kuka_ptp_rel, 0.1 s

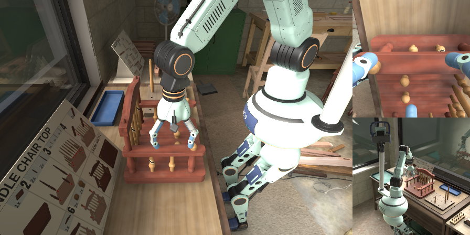R joints -30 29 101 -4 45 63, 427 253 207, 0 0 -100, 87 -50 0, 100, tips 0 -58 147, 50 29 147, -50 29 147. Torso joints 301. Base. Camera 439 707 633, -3 -79 -61, -100 3 1

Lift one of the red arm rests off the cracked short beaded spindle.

PTP_REL {A1 0.02, A2 0.16, A3 0.06, A4 -0.01, A5 -0.21, A6 0.00}
GRIP(100.1)
